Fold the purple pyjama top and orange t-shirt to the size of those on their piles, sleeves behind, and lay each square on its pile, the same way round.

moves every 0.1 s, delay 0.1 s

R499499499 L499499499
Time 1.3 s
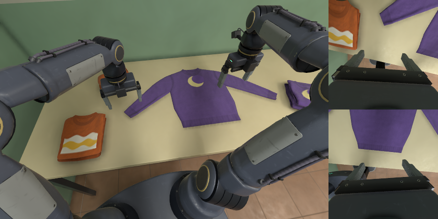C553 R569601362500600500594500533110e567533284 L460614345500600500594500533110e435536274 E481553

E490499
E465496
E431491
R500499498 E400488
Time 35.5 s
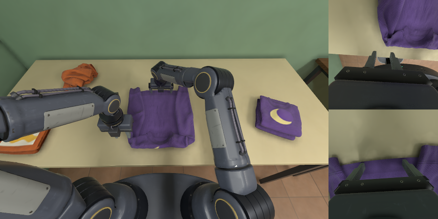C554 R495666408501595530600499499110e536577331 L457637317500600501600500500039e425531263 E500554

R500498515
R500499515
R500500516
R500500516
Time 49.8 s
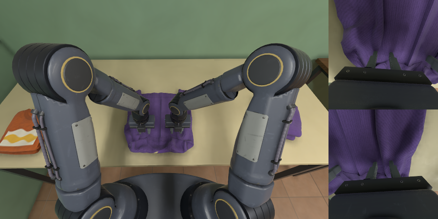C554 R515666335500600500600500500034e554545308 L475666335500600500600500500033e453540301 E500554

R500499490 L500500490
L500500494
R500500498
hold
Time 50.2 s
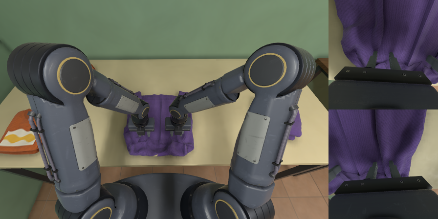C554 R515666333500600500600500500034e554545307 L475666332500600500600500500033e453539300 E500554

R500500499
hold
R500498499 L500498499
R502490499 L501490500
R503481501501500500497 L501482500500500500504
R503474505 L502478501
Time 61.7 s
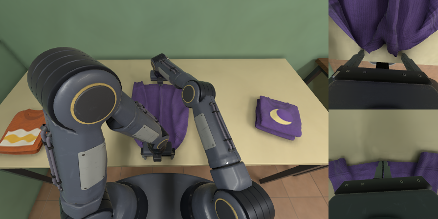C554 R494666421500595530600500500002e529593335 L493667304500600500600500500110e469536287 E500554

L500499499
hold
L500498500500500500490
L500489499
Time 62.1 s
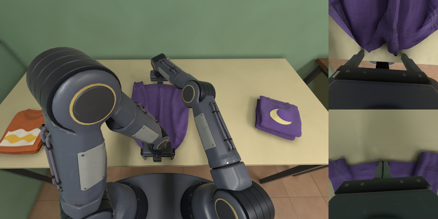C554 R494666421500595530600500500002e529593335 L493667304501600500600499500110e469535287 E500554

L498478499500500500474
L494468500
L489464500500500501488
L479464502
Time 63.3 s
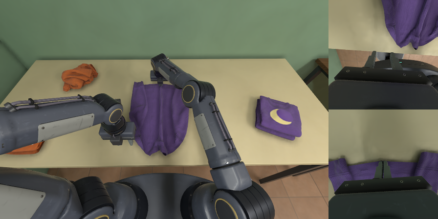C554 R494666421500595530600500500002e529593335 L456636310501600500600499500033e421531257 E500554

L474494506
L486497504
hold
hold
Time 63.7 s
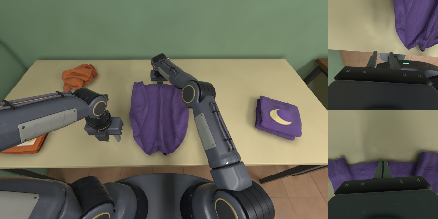C554 R494666421500595530600500500002e529593335 L449634312500600499600500500033e419532254 E500554

hold
hold
hold
L502499499
hold
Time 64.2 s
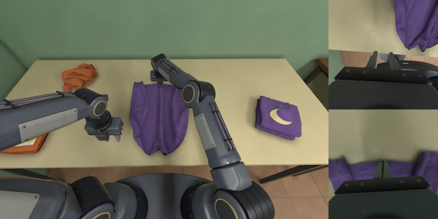C554 R494666421500595530600500500002e529593335 L449634312500600500600500500033e419532255 E500554

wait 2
R501499499500500500510
R501499499500500500520
hold
R501498499501500500532
hold
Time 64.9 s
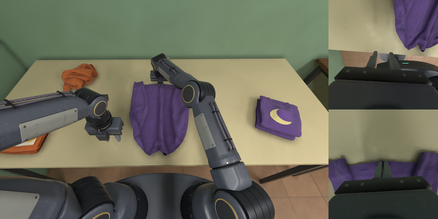C554 R494666421501595531600500500017e529593335 L449634312500600500600500500033e419532255 E500554

hold
hold
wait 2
R501498498
hold
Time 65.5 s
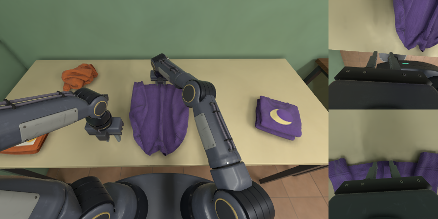C554 R494666421501595531600499500034e529592335 L449634312500600500600500500033e419532255 E500554

hold
R501499499
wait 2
R502488497499500501500 L503502503501500500495
R502477495498500501500 L505505507501500500488
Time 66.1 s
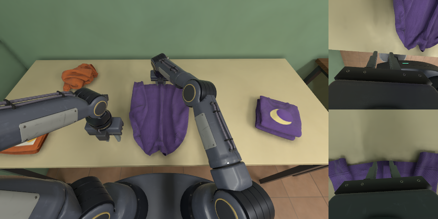C554 R495666421501595531600500500034e530591335 L449634313500600500600500500033e420532255 E500554

R504471491497500501500 L508507510
R506474485496500500497 L510509512
R510479478495500500500 L511509512
R513484471495500500500 L510508510
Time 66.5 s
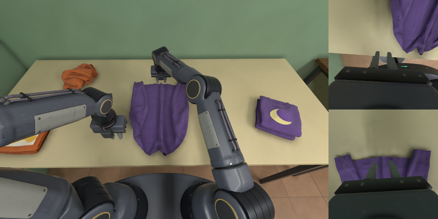C554 R496655417500596526600500500034e534581333 L452638317500600500600500500021e427530263 E500554

R517488464496500500495 L510507509
R518490459496500500500 L510506509
R520491454495500500500e529465482 L510506509
R521492450495500500496 L509507508500500499500
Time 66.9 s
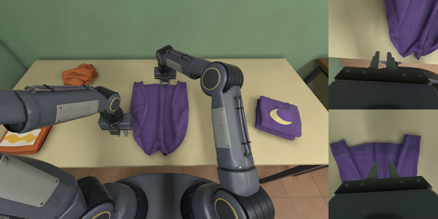C554 R504650399500598520600501500029e545565326 L457642322500600500600500500021e432530270 E500554

R522493448495500500500 L509507508
R520495446495500500500 L508507507
R519496447495500500500 L508507507
R518497447495500500497 L508508508
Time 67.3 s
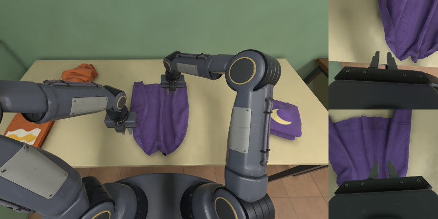C554 R512647377499599514600501500025e555551315 L460645326500600500600500500021e437530276 E500554

R514498450495500500500 L508508508
R510500451495500500500 L507510508
R508503449495500500500 L506511508
R507507449496500499500 L506512509
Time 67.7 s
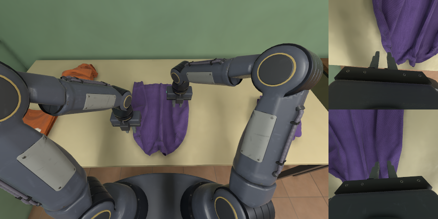C554 R517647359499600508600501500022e561543304 L463649329500600500600500500021e442531283 E500554

R505512450496500499500 L506513509
R504517453495500500500e505496492 L505516508
R503523463496500500500e502502502 L504519506
R502527473496500500500e497506509 L504523503
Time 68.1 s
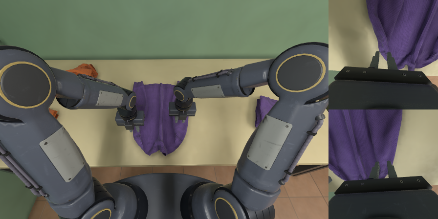C554 R519654338500600502600500500022e562541301 L465656333500600500600500500021e447534291 E500554

R500527484e492508514 L503523501
R500523493 L502520499
R500515497 L501511499
L500504499
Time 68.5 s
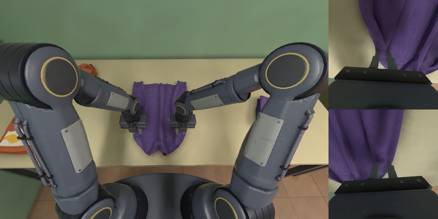C554 R519664333500600499600500500022e559544306 L466664334500600500600500500021e451538297 E500554

hold
hold
hold
hold
hold
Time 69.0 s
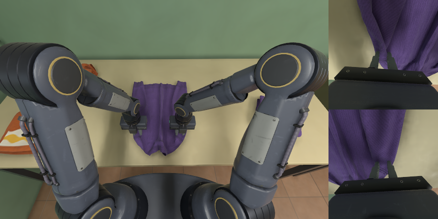C554 R519664333500600500600500500022e559544306 L466664334500600500600500500021e450538297 E500554

R499500500 L499499500
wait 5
R500501499 L500500498
R501502499 L500502498
R501503499 L499504499
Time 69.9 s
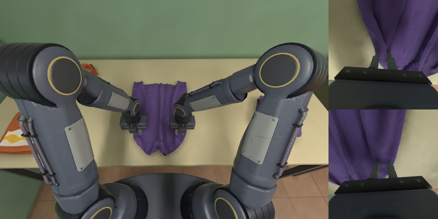C554 R519665334500600500600500500022e558544306 L466665334500600500600500500021e450538298 E500554

R502504499 L499505499
R503503499 L497503498
R505501499 L495501498
R505500499 L494500499
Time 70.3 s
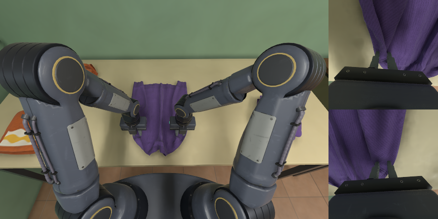C554 R520666333500600500600500500022e559545307 L465666333500600500600500500021e450539299 E500554

R506500499 L494500499
R506500499 L494499499
R507499499 L494499499
R506499499 L494499499
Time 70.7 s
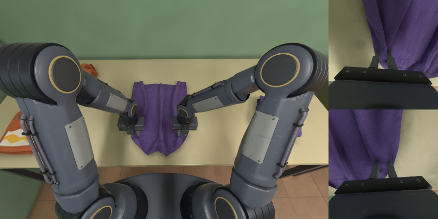C554 R522666334499600500600501500022e560544306 L463666333500600500600500500021e449538299 E500554

R506500499 L494500499
R506500499 L493500499
R506499499 L494500499
R505499499 L495499499
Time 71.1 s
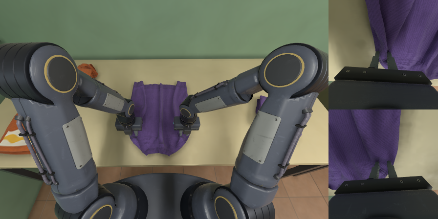C554 R525666333500600500600500500022e562544305 L460666333500600500600500500021e447538298 E500554

R504500499 L497499499
hold
L499500499
hold
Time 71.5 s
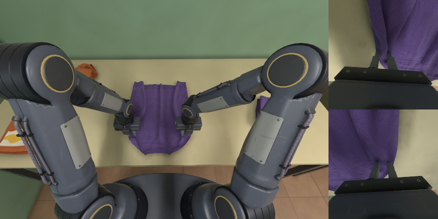C554 R526666333500600500600500500022e562544305 L459666333500600500600500500021e446538298 E500554

hold
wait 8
R500489499 L500489499
R501478500501499499500 L500478500
R500472501 L500472502501500501500
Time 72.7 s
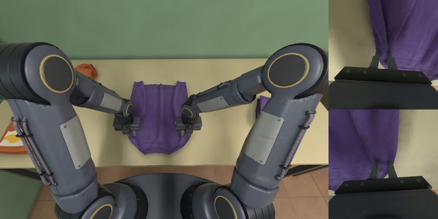C554 R526662333500600500600500500022e564542302 L459662333500600500600500500021e445536295 E500554

R499472504502500500500 L500472505
R500479512503500500500 L501479512503499500500
R500486520505500500500 L500486521505499500500
R499491530505500500500 L500491530505500500500
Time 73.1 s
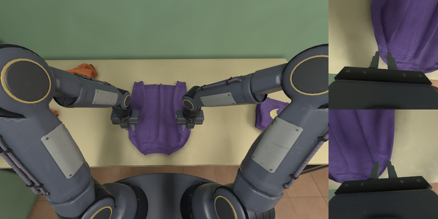C554 R526654337500600503600500501022e566539297 L459654337500600503600500501021e443534289 E500554

R499492538506500500500 L501492539505500500500
R499493545506500500500 L501494545505500500500
R499494549506500500500 L501494549506500500500
R500495552505500500500 L501495552506501500500
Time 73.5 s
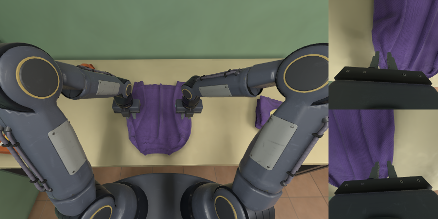C554 R526650354500599512600500500022e564542302 L459651354500599510600500501021e445537296 E500554

R500496552505500500500 L501496552506500500500
R499496551506500500500 L501497551506500500500
R499498548506500500500e495517522 L502498547506500500500
R499499546506500500500e495519522 L501499545506500500500
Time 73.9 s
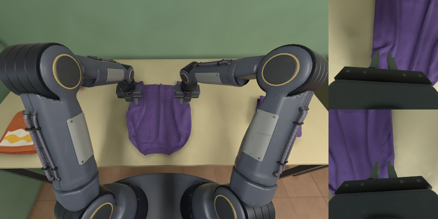C554 R526649378500598519600500500022e562549311 L460649378500598519600500500021e448544306 E500554

R499501546505500500500e494522523 L501501546505500500500
R498504546505500500500 L501504547504500500500
R498506546505500500500 L501507546504500500500
R499509544504500500500 L500509543505500500500
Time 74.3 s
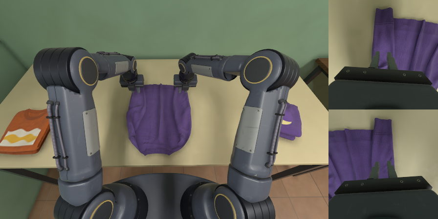C554 R525651398500597526600499500022e558559321 L460651399500597525600500500021e450554317 E500554

R499511539504500500500 L500511539505500500500
R499515531504500500500 L501515531504500500500
R499518523504500500500 L500518523503500500500
R500520513 L500520513503500500500
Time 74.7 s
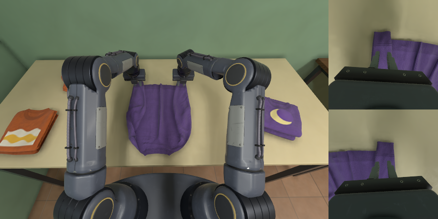C555 R525658412500595530600499500022e554570328 L461658412500596530600500500021e452565326 E500554

R500519506 L500520506
R500513502 L500513501
R500504500
hold
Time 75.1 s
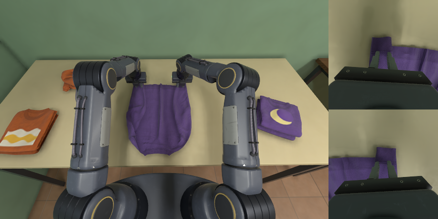C555 R525663414500595531600499500022e553574331 L460664414500595531600500500021e452569328 E500554

hold
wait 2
R500500499 L500500499
R500502499 L500501499
R501504499 L500503500
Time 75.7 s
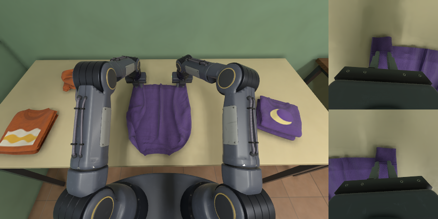C555 R525664414500595531600500500022e553574331 L460664414500595531600500500021e452569328 E500554

R502504499 L500504500
R502504499 L499504499
R503503499500501501500 L498502499
R505501499 L496501499
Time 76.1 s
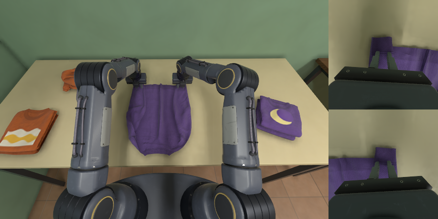C555 R526666414500595531600500500022e554575331 L460666415500595531600500500021e452570329 E500554

R506499499500500500500 L495499499
R506499499 L494499499
R506499499 L494499499
R505499499 L495499499
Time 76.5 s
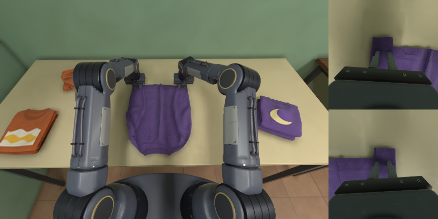C555 R528666414500595531600500500022e555575331 L458666415500595531600500500021e450570329 E500554

R503499499 L497499499
hold
hold
hold
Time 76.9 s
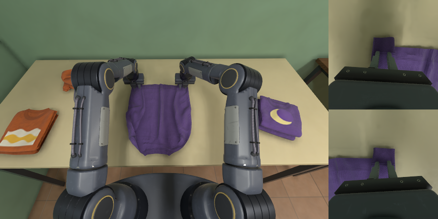C555 R529666414500595531600500500022e556575331 L457666415500595531600500500021e450570329 E500554

R501493499500500500505 L499492499500501500505
R502486500500500500513 L499486499500501500514
R502482501501500500500 L498482501
R502484504501500500514 L498484504500500500519
R502488512502500500500 L497488511501500500500
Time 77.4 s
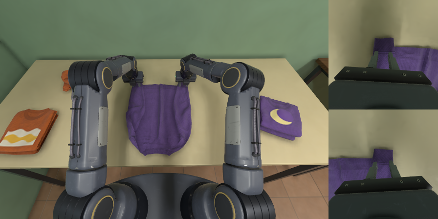C554 R530660415500595532600500500041e556572330 L456660416500595531600500499040e449568328 E500554

R503493519502500500500 L497493518502500500503
R503497519502500500500 L498497520502500500500
R502499516 L499499517502500500500
R501499509 L499498510
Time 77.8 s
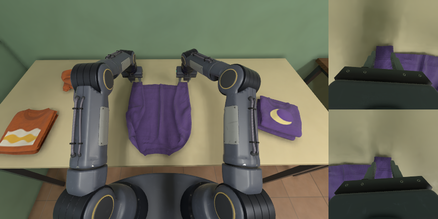C555 R531658422500594534600500500041e555578332 L455658422500594533600500499043e449573331 E500554

R501499503501500500503
hold
hold
R500499499
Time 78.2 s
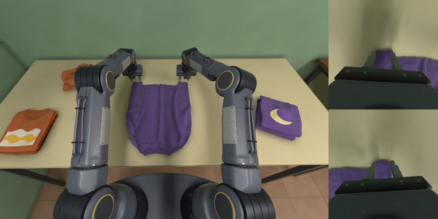C555 R531658424500594534600500500042e555579333 L455658424500594534600500499043e449574331 E500554

hold
hold
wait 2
R499502499 L501502499
R499505498 L501505499
